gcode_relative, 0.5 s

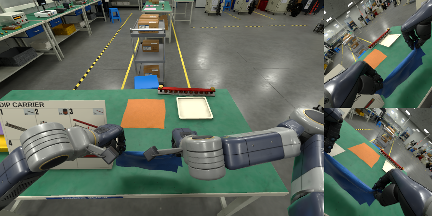R 372 -51 169, 6 3 -100, 100 7 6, 0, tips 14 39 123, 24 50 125, 4 53 124, -13 47 122, -27 49 109. L 367 140 187, 3 -10 -99, -95 30 -6, 0, tips 15 -40 125, 22 -52 126, 4 -50 126, -13 -47 121, -27 -49 110. Base. Head 0 43. Camera 116 0 612, 73 0 -68, 0 -100 0

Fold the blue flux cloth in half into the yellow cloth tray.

T1 G91 G1 X-5.9 Y0.9 Z7.0 A0.0 B-0.4 C-0.8 S0.0
T2 G91 G1 X-5.7 Y0.8 Z7.0 A-0.4 B-0.4 C0.0 S0.0
